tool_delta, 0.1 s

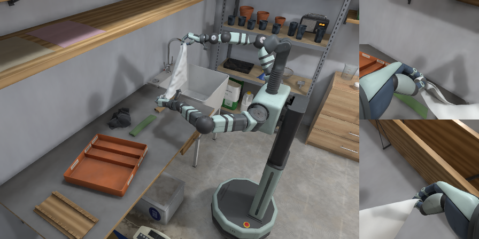R 42 630 1582, -71 69 13, -68 -72 12, 0, tips 14 39 102, 19 46 104, 5 42 105, -10 40 102. L -95 897 1345, -21 30 93, 97 0 22, 0, tips 13 -39 102, 19 -48 106, 4 -49 104, -10 -39 100. Base. Camera 2039, 2 62 78, 100 -3 0

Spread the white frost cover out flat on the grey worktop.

R499499500500500500500t503527482i497485492m500488493r500501500 L500501500t504474483i496524488m500509496r500499501 B500500500
